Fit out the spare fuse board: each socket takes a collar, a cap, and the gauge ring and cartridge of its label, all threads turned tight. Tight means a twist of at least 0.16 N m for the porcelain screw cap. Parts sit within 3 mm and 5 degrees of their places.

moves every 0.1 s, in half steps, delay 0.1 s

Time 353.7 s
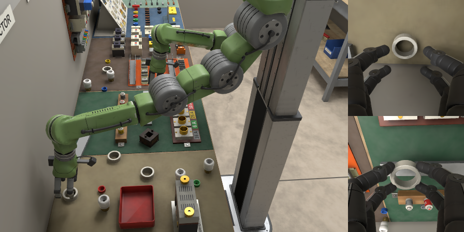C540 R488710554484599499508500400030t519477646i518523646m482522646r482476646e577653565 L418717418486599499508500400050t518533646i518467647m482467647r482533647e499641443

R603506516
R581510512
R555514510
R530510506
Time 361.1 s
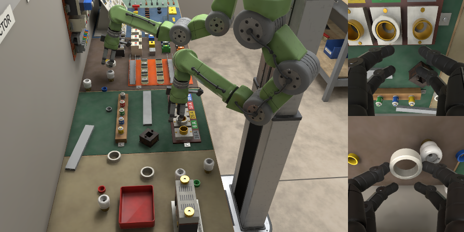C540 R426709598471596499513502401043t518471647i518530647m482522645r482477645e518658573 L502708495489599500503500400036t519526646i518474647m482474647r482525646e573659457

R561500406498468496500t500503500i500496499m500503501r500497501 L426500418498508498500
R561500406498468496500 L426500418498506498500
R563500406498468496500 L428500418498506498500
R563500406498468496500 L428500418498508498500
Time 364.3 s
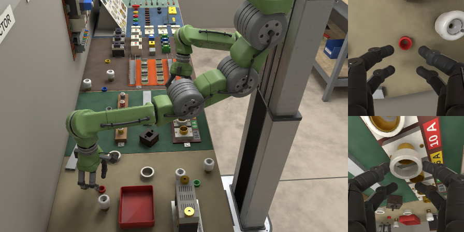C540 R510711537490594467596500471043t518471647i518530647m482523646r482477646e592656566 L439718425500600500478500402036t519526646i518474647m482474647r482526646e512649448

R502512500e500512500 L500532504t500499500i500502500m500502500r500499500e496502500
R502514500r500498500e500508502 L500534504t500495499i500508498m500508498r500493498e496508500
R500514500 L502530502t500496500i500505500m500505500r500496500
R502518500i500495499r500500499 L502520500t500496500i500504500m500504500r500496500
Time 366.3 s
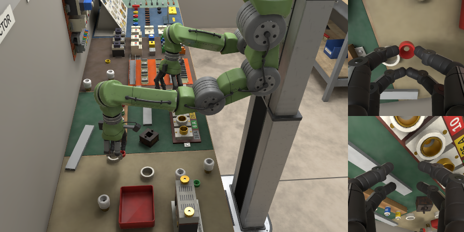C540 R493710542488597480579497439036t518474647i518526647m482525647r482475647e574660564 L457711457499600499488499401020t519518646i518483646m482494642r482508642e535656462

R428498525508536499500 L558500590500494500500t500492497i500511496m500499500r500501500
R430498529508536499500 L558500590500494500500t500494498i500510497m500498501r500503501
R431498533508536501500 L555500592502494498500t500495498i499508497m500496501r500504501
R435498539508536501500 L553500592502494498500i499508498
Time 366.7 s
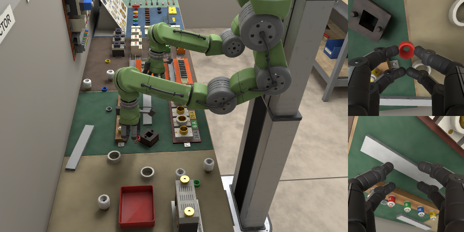C540 R477709548486599490560500420036t518474647i518526647m482526647r482474647e559661562 L468711476499600499493499400020t519518646i518482646m482493643r482509643e545658466

R449498532506528500500 L543500571
R477498516 L524500534t500492498i499511497m500502500r500498500
R498498502502502502500 Lt500490497i499514495m500505498r500495498
R504498498502500502500 Li499515495m500506498r500494498
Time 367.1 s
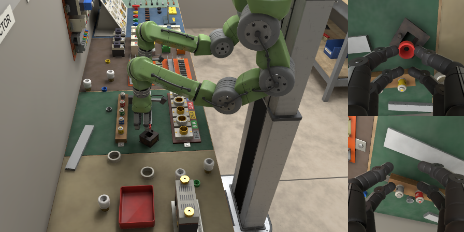C540 R468710554485599495546502411036t518474647i518526647m482526647r482474647e553661562 L475711488500600499495499400020t519518646i518482646m482491643r482510644e549659467

Lt500492497i499513495m500502499r500498499
Lt500494498i499510497m500498501r500502501
Lt500496499i499507498m500495502r500505502
L500500500t500497499i499505498m500494502r500506502
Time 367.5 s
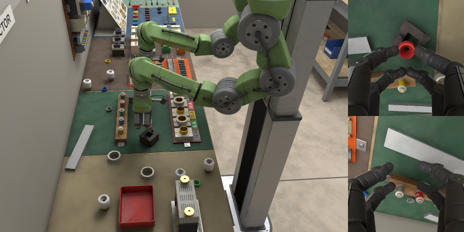C540 R468709553485599496546503411036t518474647i518526647m482526647r482474647e553661562 L475711488500600500495500400020t519519646i518482646m482493643r482509643e549659467

R500498498 L500500500500498500500i499504499m500495502r500505502
Lt500497499i499504499m500496502r500504502
Lt500495498i499506498m500500501r500501500
Lt500494498i499508497m500502499r500498499
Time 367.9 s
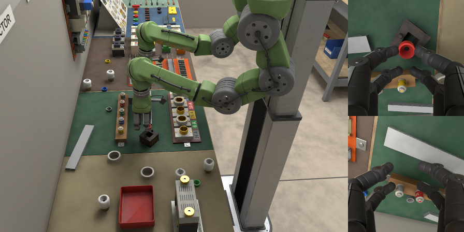C540 R468709553485599496546503411036t518474647i518526647m482526647r482474647e553661562 L475711488500600500495500400021t519519647i518482647m482487645r482514645e548659467

R502500500 Li499509497m500504498r500496498
R498500504500502500500 L506500506t500494498i499509497m500503499
R478498522504516500500 L523500538500498500500t500493498i499510497m500503499r500497499
R457498543506530502500 L543500571500496500500i499510497
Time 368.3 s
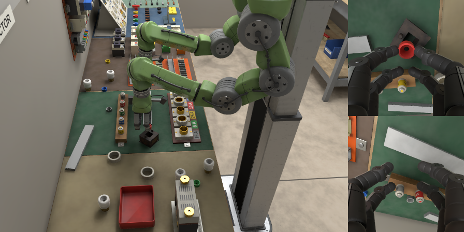C540 R467710554485599496544504410036t518474647i518526647m482526647r482474647e551661562 L476711489500600500496500400021t519519646i518482646m482490644r482511644e549660467

R448498554506534502500 L554500588500496500500i499510497m500501500r500499500
R449498560508536505500 L558500590502494500500t500494499i499509498m500499501r500501501
R453498563508536505500 L556498590502494500500t500495499i499507498m500497501r500503501
R459500563508536507500 L556498590502494500500t500496498i499506498m500496501r500504501
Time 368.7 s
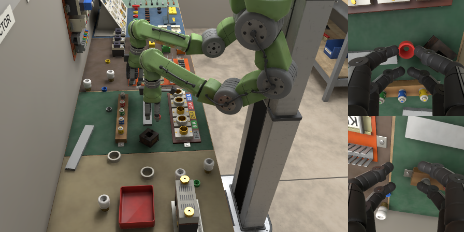C540 R456709566483598505520509402036t518474647i518526647m482526647r482474647e541661562 L487711508500600500500500400021t519519647i518482647m482491644r482511644e552661469

R461498565508536507500 L556498590502494500500t500497498i499505498m500496501r500504501
R463498567507536509500 L556500590502494498500t500497499i499504499m500497501r500503501
R463498567507536509500 L554500590502494498500t500496499i499505498m500499500r500501500
R463498565507536509500 L552502584502494498500t500493498i499510497m500504499r500495499
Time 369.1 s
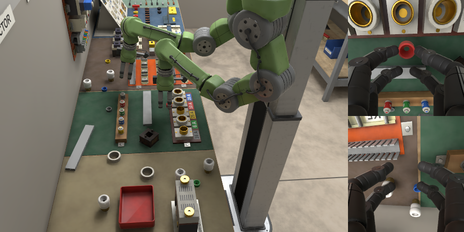C540 R447710581482597515493513401036t518474647i518526647m482526647r482474647e533660564 L498711527500600500504500400021t519519647i518482647m482487645r482515645e551662474

R463498565507536511500 L543506567502494500500t500492497i499511496m500506498r500494498
R465500568507536513500 L531512546502496500500i499511497
R465500566507534513500 L516508521t500494498i499509497m500501500r500499500
R463498565507534513500 L506502504t500496499i499507498m500497501r500503501
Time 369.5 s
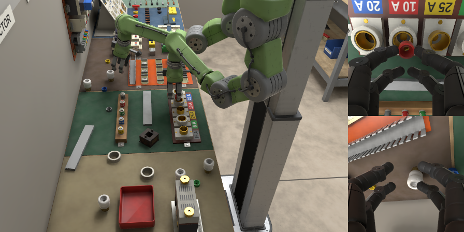C540 R438710596480595524466516407036t518474647i518526647m482526647r482474647e525659567 L506713540500600499507500400020t519518646i518482647m482492644r482509643e551663479

R463496565507534515500 Li498506499m500495502r500505502
R463498565507534515500 Lt500497500i498505499r500505502
R465498566507534515500 Lt500497499i498504498m500496501r500504501
R465498566507534517500 L502498498500498500500i499504499r500503501
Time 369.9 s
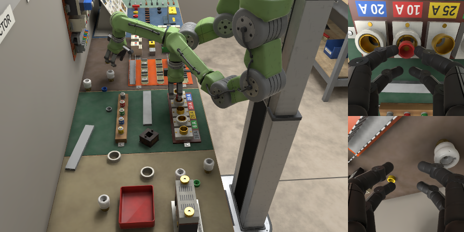C540 R430710611479592533442516420036t518474647i518526647m482526647r482474647e517657572 L506713540500600500507500400021t519519647i518482647m482488645r482514645e551664479

R463500565507532519500 Lt500498499i499503499m500498501
R463502563507532519500 Li499503499
R468508560505532518500 L502500498t500497499i499506498m500501500r500499500
R470516554505532520500 Li499506498
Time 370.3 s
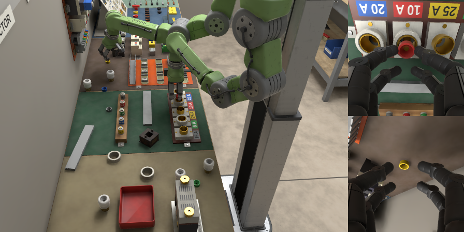C540 R422710626477588543423510437036t518474647i518526647m482526647r482474647e509654576 L506713540500600500508500400022t519519647i518481647m482485646r482516646e551664479

R481522535507530521500 Lt500496499i499506498
R491522515507528519500 Li499505498
R500514500503518512500 Li499505499
R502504496 Lt500497499i499504499
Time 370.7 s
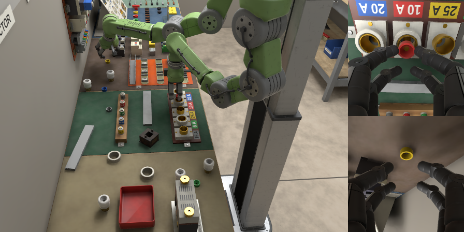C540 R417715633476583550410501456036t518474647i518526647m482526647r482474647e506654577 L506714541500600500508500400021t519519647i518482647m482486646r482515646e551664479

Li499504499m500499500r500501500
Lt500498499i499504499
Li499504499m500498500r500502500
Li499504499m500499500r500501500
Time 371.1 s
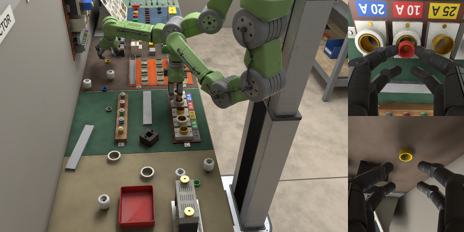C540 R418715633476583551410500456036t518474647i518526647m482526647r482474647e506655577 L506713540500600500508500400022t519519647i518481647m482485646r482516646e551664479

Lt500495499i499507498m500503499r500497499
R502496496 L502498496t500493498i499511497m500507498r500493498
Lt500492497i499512496m500508497r500492497
Lt500493498i499510497m500504499r500496499
Lt500495498i499508497m500499500r500501500
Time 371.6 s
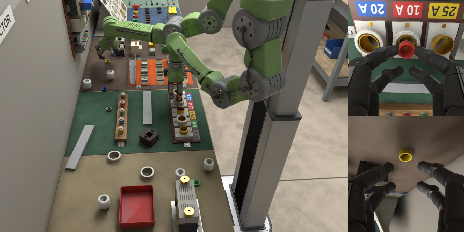C540 R418715633476583551410500456036t518474647i518526647m482526647r482474647e506655577 L506713540500600500508500400020t519518647i518482647m482491644r482510644e551664478

Lt500496499i499506498m500496501r500504501
R500506504 L502502500t500497499i499504499m500495502r500505502
R497520512 L504506500i499504499m500495502r500505502
R495532518t500503499i500497499m500497499r500504499 L506508498t500497499i499503499
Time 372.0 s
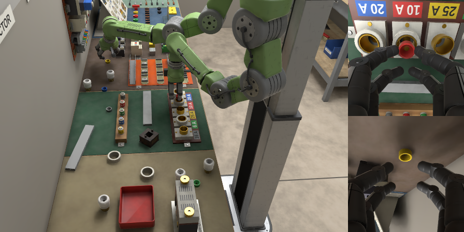C540 R417716634476583551410500456036t518474647i518526647m482526647r482474647e505654578 L506714540500600500508500400021t519519647i518482647m482488645r482513645e551664479

R495534520t500507498i500491498m500491498r500509498 L504508498i499504499
R495526514t500506500i500495500m500495500r500505500 L502508498t500498499i499503499
R497518508i500497501m500497501r500504501 L502506498i499504499
R500508504t500503501i500498501m500498501r500502501 L502504496500502500500t500499500i499502500
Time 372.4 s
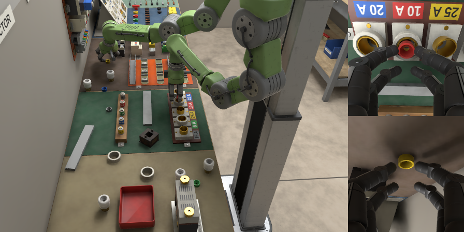C540 R415723637476583551410500456024t518480646i518520646m482520646r482480646e502653580 L506716541500600500508500400022t519519647i518481647m482485646r482516646e551665478

R502500500t500503499i500495499m500495499r500505499 Lt500499500i500500501
Rt500508497i500488496m500488496r500511496 Lt500501500i500499500m500499500r500501500
R502498498t500511496i500483494m500484494r500516494 Lt500502500i500498500m500498500r500502500
R502488498 Lt500502500i500497500m500497500r500503500
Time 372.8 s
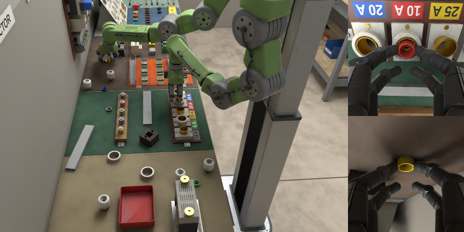C540 R415724638476583551410500456021t518482646i518518646m482513644r482487644e501653581 L506716540500600500507500400024t519520647i518481647m482485646r482516646e551665478

R502470498t500512496 Lt500503500i500496500m500496500r500504500
R511448489t500509497i500487496m500498500r500502500 L500490496t500504500i500493500m500494500r500506500
R522428474t500507498i500490497m500501501r500499501 L497472492t500509500i500487500m500488501r500511501
R539432455t500505499i500492498m500504502r500496502 L482462473t500510500i500488500m500486501r500513501
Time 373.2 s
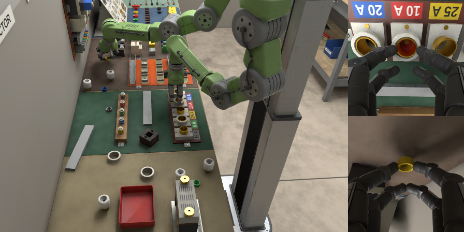C540 R417717636476583551410500456020t518482646i518518646m482507643r482493643e506654578 L506715540500600500507500400032t519524647i518476647m482480646r482521646e551664478

R557456434t500504499i500494499m500505502r500495502 L462468441m500489500r500510500
R568480423t500504499i500496499m500505502r500494502 L446480418i500497500
R570492419t500503499i500497499m500505502r500495502 L438492411
R570498417m500504501r500496501 L437498409m500499500
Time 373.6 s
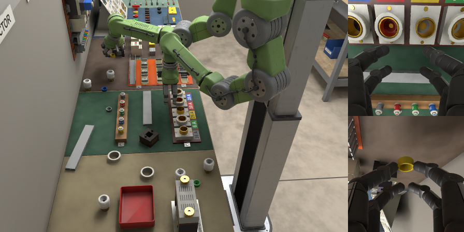C540 R428708623475583551410500456021t518482647i518519647m482512645r482488645e521660570 L497709527500600501507501400050t519533647i518467647m482468646r482532646e551662473

R570502419t500502499i500497499m500503501r500497501e573528465 L434500411e493488483
R570502419e539520483 L436500411e489484487
R572502419i500497499m500502500r500498500e572514475 L437500409e492492493
R572500419i500496499m500501500r500500499 L434500409
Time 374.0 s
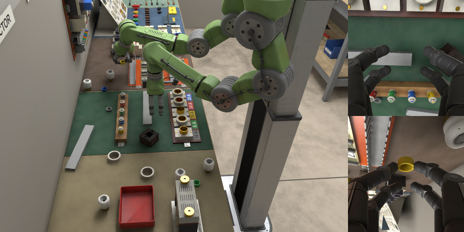C540 R443708605476583551410500456022t518481647i518519647m482515646r482485646e537664564 L483709508501600501507501400051t519533647i518467647m482467646r482533646e548660470

R572500419t500504499i500494498m500498499r500502499 L436498409
R570500419t500506498i500491497m500494498r500506498 L436498409
R570502419t500508497i500489496m500492497r500507498 L434500409
R570500419m500494498 L434500411
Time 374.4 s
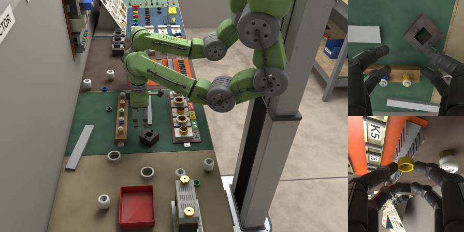C540 R458708588475582551410500456021t518482647i518519646m482512645r482488645e552665561 L469709489500600501507501400051t519533647i518467647m482467646r482533646e541658468

R572500419t500506498i500491497m500498499r500502499 L434498411
R572502419t500505499i500492498m500502501r500499501 L436504413
R572502419t500504499i500494498m500503501r500497501 L438514415
R570502419i500495499m500504502r500496502 L451526430
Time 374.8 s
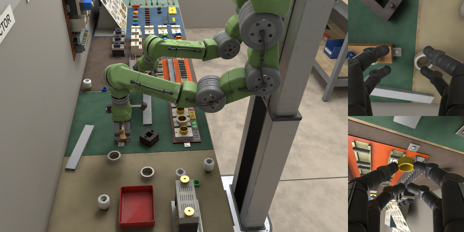C540 R473708571475582551410500456021t518482647i518518646m482510644r482491644e562662565 L455710470501600501507501400051t519533647i518467647m482467646r482533646e529656464

R570500419t500503499i500496499m500504501r500496501 L471536458
R572502421i500497499m500504501r500496501 L487534481
R572502421t500502499m500503501r500497501 L496516496
R572500421i500497499
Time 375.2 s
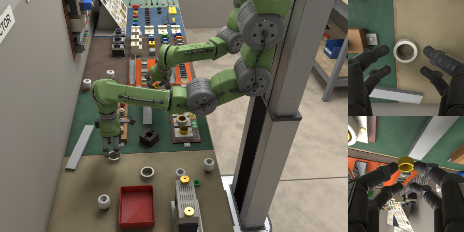C540 R488708554475582551410500456021t518482647i518519647m482514645r482486645e564659570 L449717461501600500507500400051t519533647i518467647m482467646r482533646e526657463

R570500421t500504499i500494499m500499500r500501500 L502498502
R570502419t500506499i500492498m500496499r500504499
R570504419t500507498i500490497m500494498r500506498
R561506430t500505498i500492497m500497499r500503499
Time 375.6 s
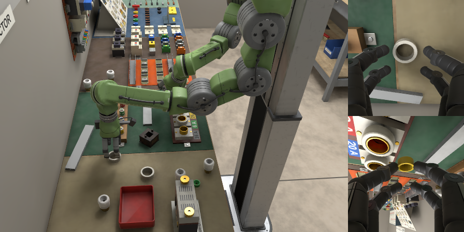C540 R502708537475582551410500456021t518482647i518519647m482513645r482487645e559654569 L449717461500600500507500400051t519533647i518467647m482467646r482533646e526657463

R546512449t500504498i500494498m500501500r500499500
R530512470t500503499i500495499m500503501r500497501
R515506487t500503499i500496499m500504501r500496501
Rt500502499i500497499
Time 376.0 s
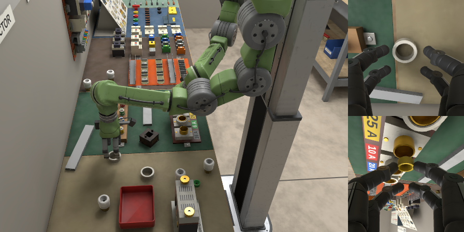C540 R510710527475582551410500456021t518482647i518519647m482512645r482488645e556652566 L449717461500600500507500400051t519533647i518467647m482467646r482533646e526657463

R504500500500500500500m500503501r500497501
Ri500496499m500501501r500499501 L502500500500498500500
R502500500t500505499i500492498m500497499r500503499
Rt500508498i500490497m500493498r500507498
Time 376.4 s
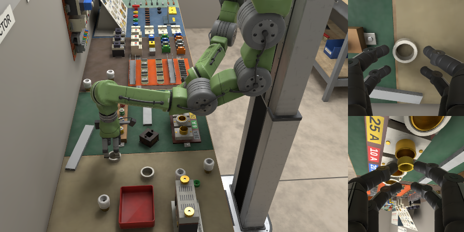C540 R511711527475582551410500456022t518481646i518519647m482515646r482485646e556652566 L449717461500600500508500400051t519533647i518467647m482467646r482533646e526657463

hold
Rt500506498i500492497m500498499r500502499
R502500502t500504499i500494498m500502501r500498501 L502498502
Rt500503499i500495498m500504501r500496501
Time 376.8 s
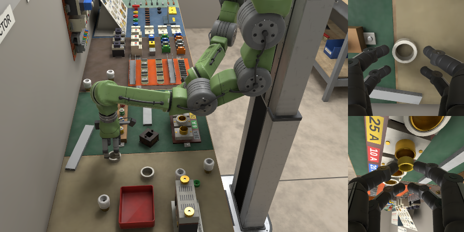C540 R511711527475582551410500456020t518482647i518518647m482509644r482491644e556652566 L449717461500600500508500400051t519533647i518467647m482467646r482533646e526657463

Rm500504501r500496501
Rt500502499i500496499m500504501r500496501
Ri500497499 L502498500
R502500500m500502501r500498501 L502500500
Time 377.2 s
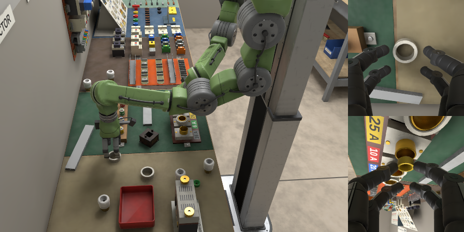C540 R511711527475582551410500456022t518481647i518519647m482514645r482486645e556652566 L449717461500600500508500400051t519533647i518467647m482467646r482533646e526657463

R502504498t500503499i500496499 L502514502
R504510498t500505498i500494498m500498499r500502499 L502530504
R502510498t500505499 L502536502
R502508498 L502534500t500496500i500503500m500503500r500498500
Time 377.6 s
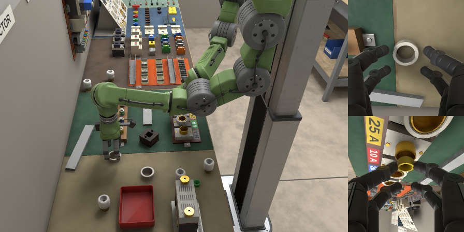C540 R511712527475582551410500456021t518482646i518519647m482514645r482486646e556653566 L449721462500600500508500400051t519533647i518467647m482467646r482533646e526659463

R502506500i500492498m500497499r500503499 L502524500t500491500i500509500m500508500r500492500
R502506500t500504499i500494499m500498500r500502500 L502514500t500487500i500512500m500512500r500488500
Rt500501499i500498499m500500501r500500501 L502506500t500494500i500507500m500510500r500489500
Rt500499500i500501500m500502501r500498501 L502502500t500495500i500506500m500505500r500495500
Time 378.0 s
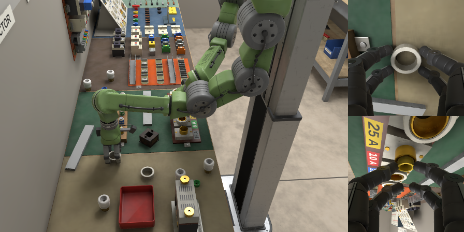C540 R511714527475582551410500456021t518482647i518519647m482512645r482488645e556653565 L449726462500600500508500400033t519524647i518475647m482475647r482525646e526660463

Rt500499500i500502500m500503500r500497500 Lt500496499i500504499m500503499r500498499
Rt500498500i500502500m500504500r500496500 Lt500491497i500511497m500510497r500492497
Rt500497500i500503500m500504500r500496500 Lt500487495i500517494m500516494r500485494
R500496502498500500500t500494499i500505499m500508500r500492500 L502498500500504500500t500486495i500518493m500518494r500483494
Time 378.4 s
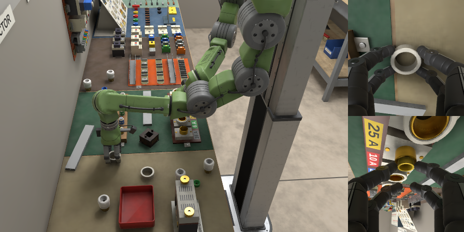C540 R511714527475582551410500456025t518480647i518521647m482515645r482485645e556653566 L449726462500600500508500400031t519523647i518476647m482476647r482523646e526660463

R496480504496494494500t500495500i500505500m500509501r500491501 L504480502500514500500i500518494r500484495
R487466509493484485500r500492501 L506460504500526500500
R458464525491480483500m500505501 L517436515500530500500
R429474543491478483500e514526503 L532426530500532500500
